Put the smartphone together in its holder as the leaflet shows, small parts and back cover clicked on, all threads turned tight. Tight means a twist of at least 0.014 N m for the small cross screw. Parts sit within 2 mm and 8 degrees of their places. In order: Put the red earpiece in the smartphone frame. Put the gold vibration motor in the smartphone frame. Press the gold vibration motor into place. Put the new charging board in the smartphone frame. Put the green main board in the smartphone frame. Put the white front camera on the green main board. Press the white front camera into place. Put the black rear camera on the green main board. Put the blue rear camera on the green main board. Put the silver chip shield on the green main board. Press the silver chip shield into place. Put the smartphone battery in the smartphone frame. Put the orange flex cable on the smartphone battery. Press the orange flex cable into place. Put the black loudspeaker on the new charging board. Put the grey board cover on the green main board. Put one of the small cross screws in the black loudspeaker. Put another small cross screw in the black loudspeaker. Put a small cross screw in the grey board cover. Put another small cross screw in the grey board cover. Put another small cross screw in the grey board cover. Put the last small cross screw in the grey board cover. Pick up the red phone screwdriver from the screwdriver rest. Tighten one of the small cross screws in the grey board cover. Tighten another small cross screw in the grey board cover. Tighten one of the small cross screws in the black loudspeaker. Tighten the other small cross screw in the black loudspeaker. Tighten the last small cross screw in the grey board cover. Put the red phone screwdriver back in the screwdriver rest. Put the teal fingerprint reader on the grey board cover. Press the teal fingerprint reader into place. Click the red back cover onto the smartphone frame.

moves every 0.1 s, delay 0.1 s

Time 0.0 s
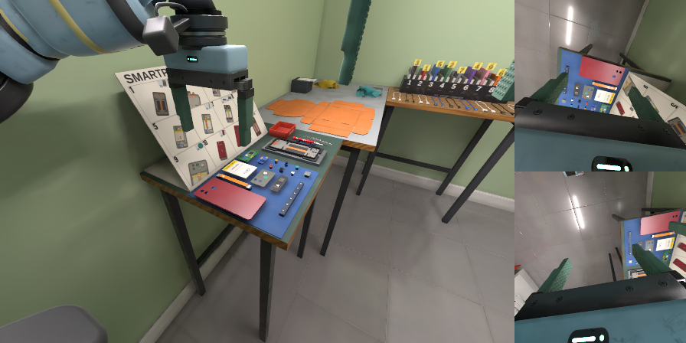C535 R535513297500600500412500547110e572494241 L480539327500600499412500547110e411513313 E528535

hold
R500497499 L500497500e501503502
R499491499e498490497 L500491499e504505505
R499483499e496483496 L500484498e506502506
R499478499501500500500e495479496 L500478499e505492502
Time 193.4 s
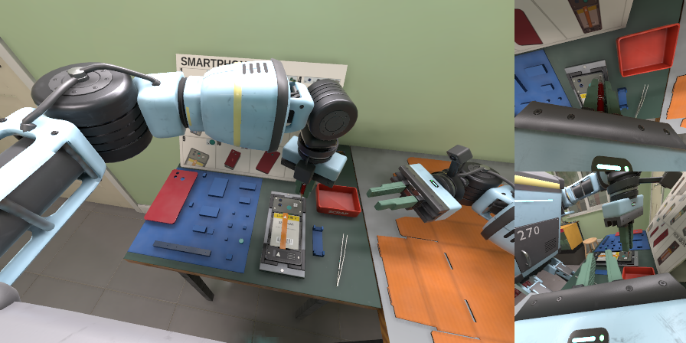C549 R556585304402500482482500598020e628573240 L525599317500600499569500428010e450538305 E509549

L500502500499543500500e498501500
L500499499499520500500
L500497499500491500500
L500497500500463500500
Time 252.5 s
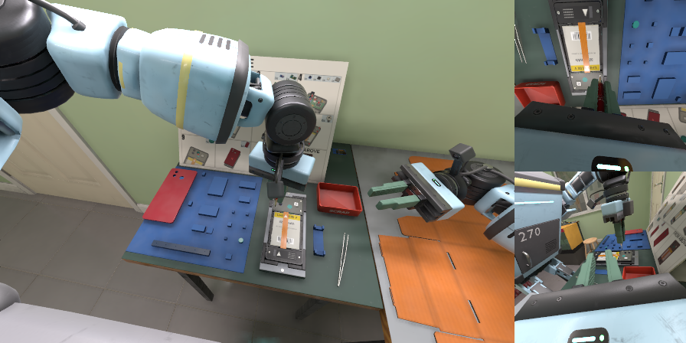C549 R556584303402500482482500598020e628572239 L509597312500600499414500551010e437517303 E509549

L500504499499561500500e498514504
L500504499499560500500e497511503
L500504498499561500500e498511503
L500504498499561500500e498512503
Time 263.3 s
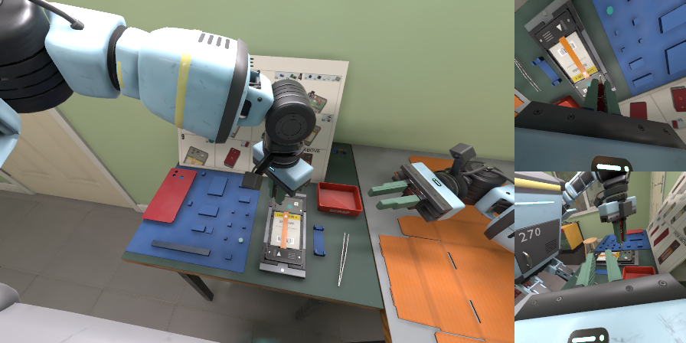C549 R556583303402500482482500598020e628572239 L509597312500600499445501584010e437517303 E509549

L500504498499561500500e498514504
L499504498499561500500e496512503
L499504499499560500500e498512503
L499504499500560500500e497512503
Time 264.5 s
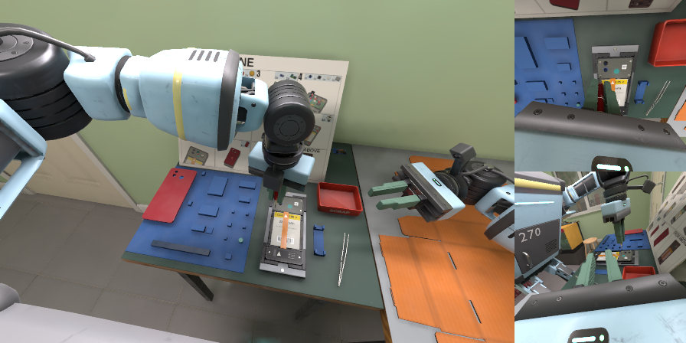C549 R556583303402500482482500598020e628572239 L509597311500600499586499449010e434528305 E509549

L500504499499558500500e499507501
L500503499499547500500
L500499499499525500500
L500497499499498500500
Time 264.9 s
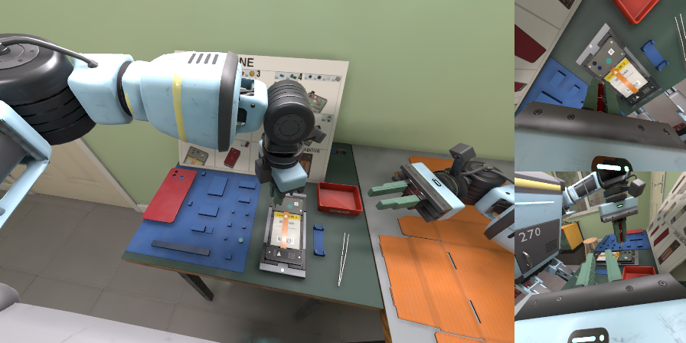C549 R556583303402500482482500598020e628572239 L509597311500600499529499404010e433531306 E509549

L500497500500471500500
L500498500500454500500e501492500
L500499500500449500500
L500499499500448501500
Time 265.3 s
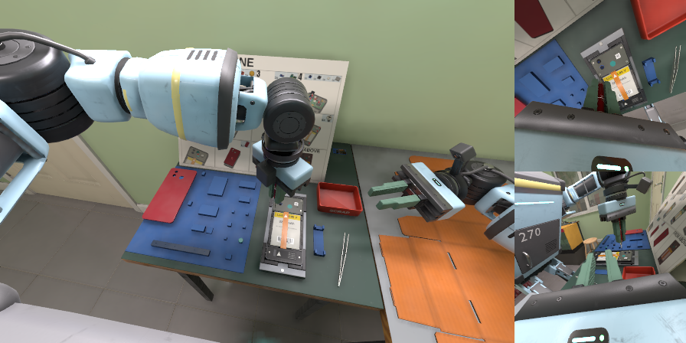C549 R556583303402500482482500598020e628572239 L509596311500600498570499429010e433530305 E509549

L500500499500448501500e501495499
L500500500500448500500
L500499500500448500500e501490498
L500500500500447501500
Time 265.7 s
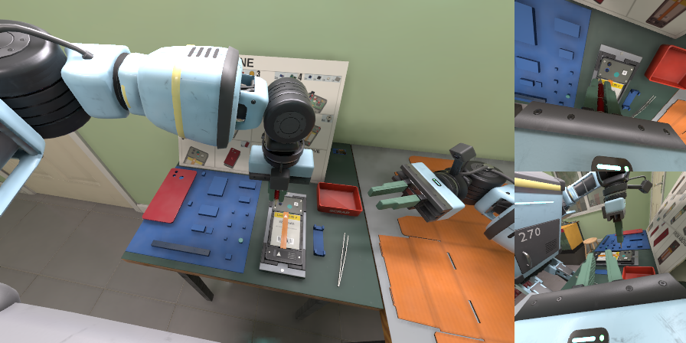C549 R556583303402500482482500598020e628572239 L509596311500600498600500499010e433528305 E509549

L501499500500447501500
L500500500500458500500e502495499
L500500500500479500500
L500499500500494500500
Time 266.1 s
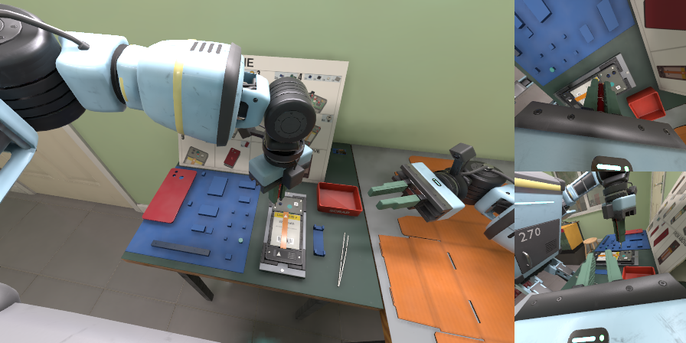C549 R556583303402500482482500598020e628572239 L509596311500600498579501561010e434524304 E509549

hold
hold
L500504500
L500508501501504500500
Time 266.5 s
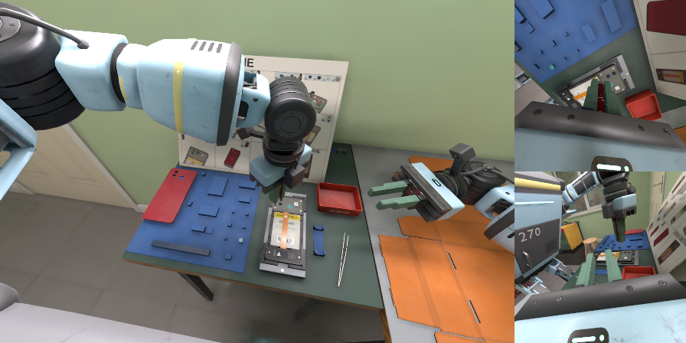C549 R556583303402500482482500598020e628572239 L509596311500600498578501562010e434524304 E509549

L500507501500521500500
L500504500500540500500e499505501
L500504500500550500500e499505501
L500504500500552500500e499509502
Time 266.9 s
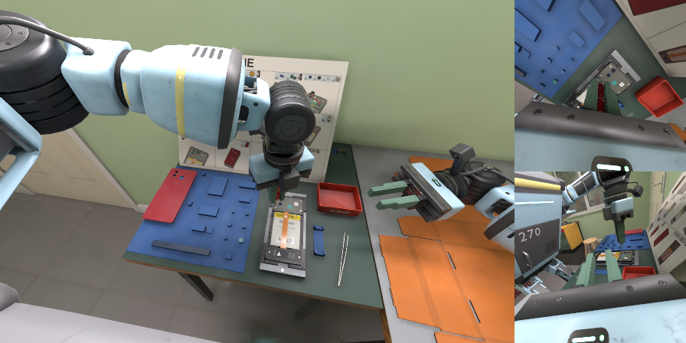C549 R556583303402500482482500598020e628572239 L509597311500600499596501527010e435526305 E509549

L500504500500552500500e497510502
L499504500499552499500e496508502
L499504500499552500500e498507501
L499504500500552500500e498507501
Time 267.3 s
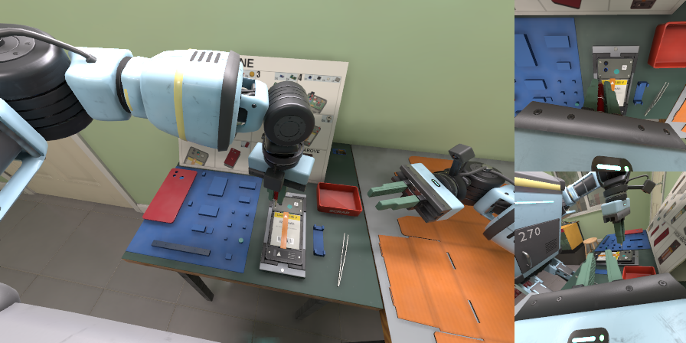C549 R556584303402500482482500598020e628572239 L509597312500600499588499453010e434528305 E509549

L500504500500552500500e499507501
L500504500500548500500e499507501
L500504500500531500500e501506501
Le498502500
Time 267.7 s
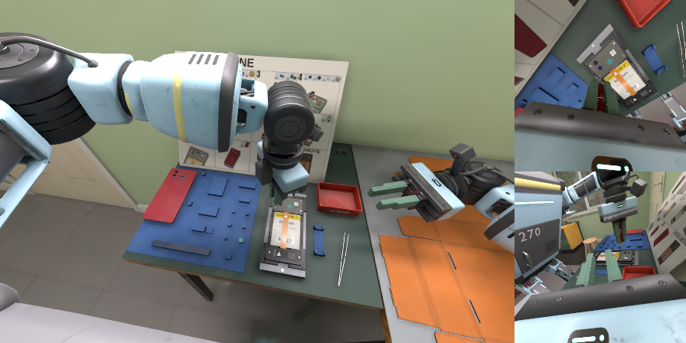C549 R556583303402500482482500598020e628572239 L509597312500600500536500407010e433530306 E509549

Re500500499
hold
hold
L499499499
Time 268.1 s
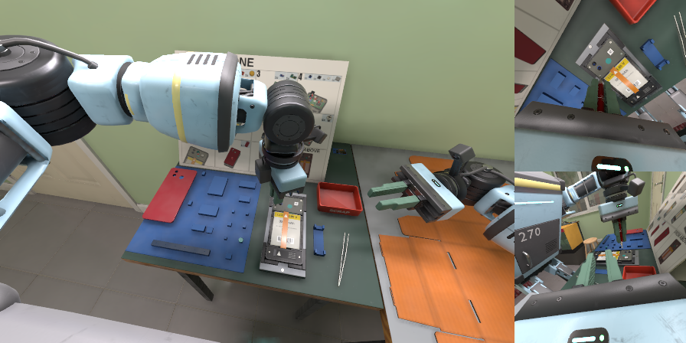C549 R556583303402500482482500598020e628572239 L509597312500600500532500405010e433531306 E509549

L499495497499497500500
L499493495499480500500e500491500
L499494493500461500500e501488498
L499497491500451500500e499490498
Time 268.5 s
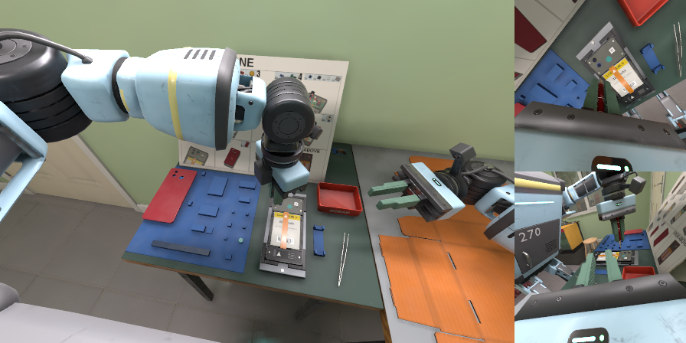C549 R556583303402500482482500598020e628572239 L508595310500600499551499414010e433530305 E509549

L498499490500448500500e500494499
L498499490500447500500e499494499
L499498490500446500500e500490498
L498502488499446500500e502492498
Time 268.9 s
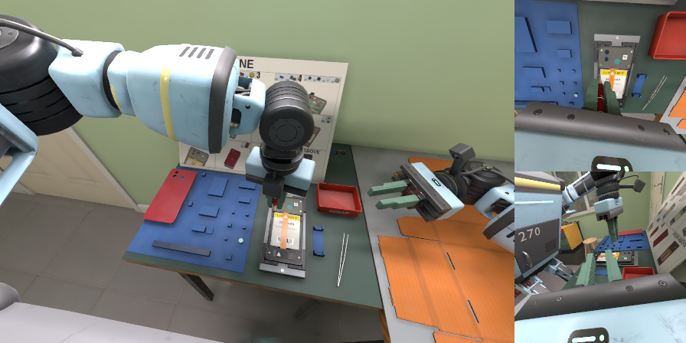C549 R556584303402500482482500598020e628572239 L508595306500600499597499475010e432527305 E509549

L499500489500447500500e501492498
L498499489500446500500e500491498
L498500489500446500500e501488497
L498500490500447500500e501489497
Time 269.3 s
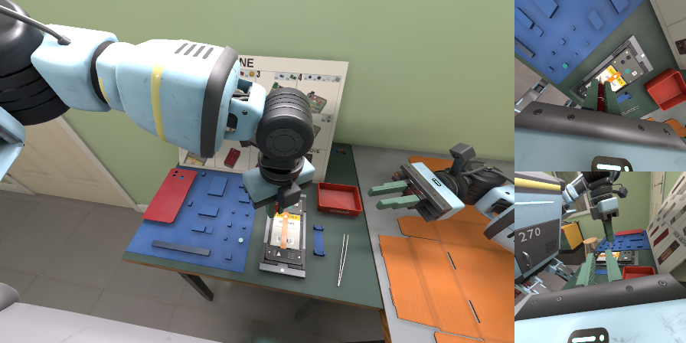C549 R556584303402500482482500598020e628572239 L507595301500600499585500553010e432522304 E509549

L499500490499447500500e502490497
L499500490499446500500e503487496
L498500489500444500500
L498499489500444500500
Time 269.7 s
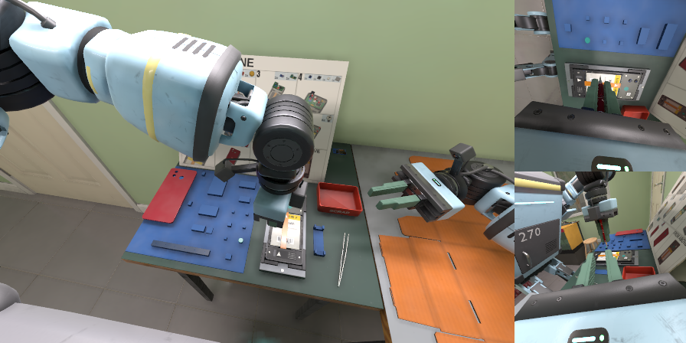C549 R556583303402500482482500598020e628572239 L506595296500600499510501600010e433515302 E509549

L498499489500444500500e503486495
L498500489500443500500e504484494
L498500489500444500500e505483493
L498500489499444499500e505485493
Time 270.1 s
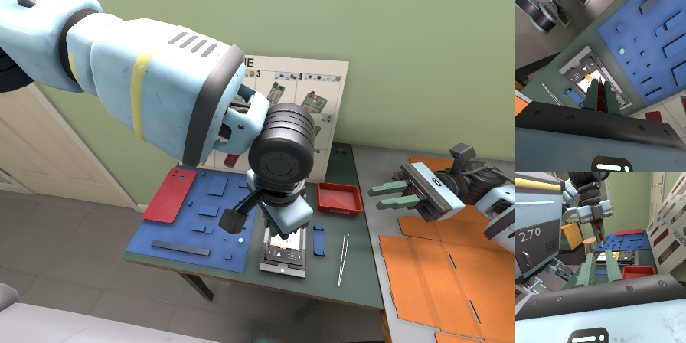C549 R556583303402500482482500598020e628572239 L505594291500600499432500574010e435509299 E509549

L498499489500444499500e505484492
L498500489500445500500e508483491
L498502490499448500500e508484491
L499502493499461500500
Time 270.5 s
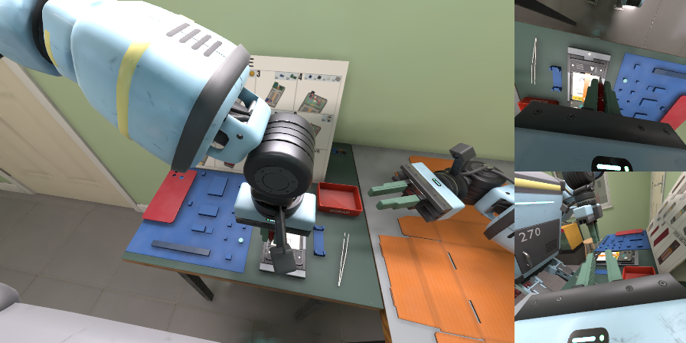C549 R556583303402500482482500598020e628572239 L504595286500600499400500501010e438502296 E509549

L499501497500481500500
hold
hold
L500500500
hold
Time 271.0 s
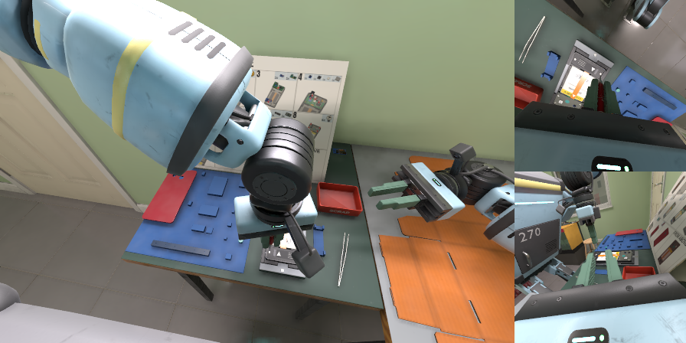C549 R556583303402500482482500598020e628572239 L504595285500600499401500484010e439500295 E509549

hold
L500505499
L500509498499504500500e498514508
L500507499499524500500e493522512
L500503500500547500500e492521511
